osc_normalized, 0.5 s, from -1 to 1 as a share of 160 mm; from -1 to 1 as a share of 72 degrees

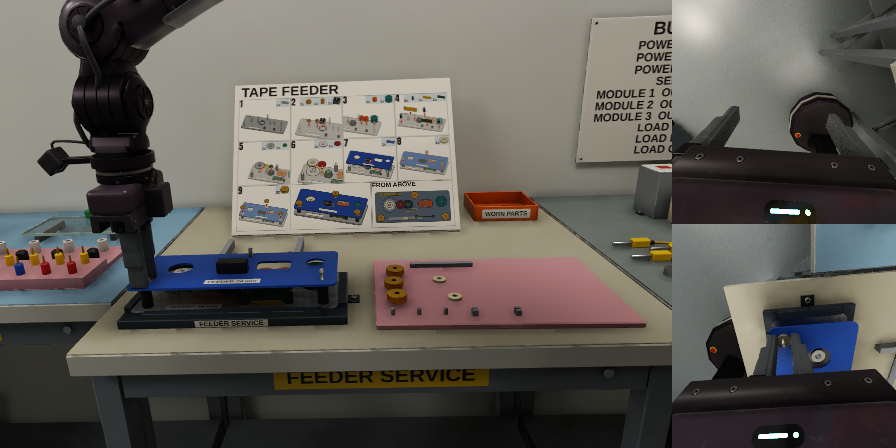R 552 7 62, 1 0 -100, 64 -77 0, 16. L 486 356 157, 0 0 -100, 0 -100 0, 110. Base. Camera -14 278 307, 63 -71 -31, -76 -65 -4

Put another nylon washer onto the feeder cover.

[-0.003, -0.001, 0.004, 0.000, 0.000, 0.000, 0.48, 0.000, 0.000, 0.000, 0.000, 0.000, 0.000, -1.00, 0.000, 0.000, 0.000]
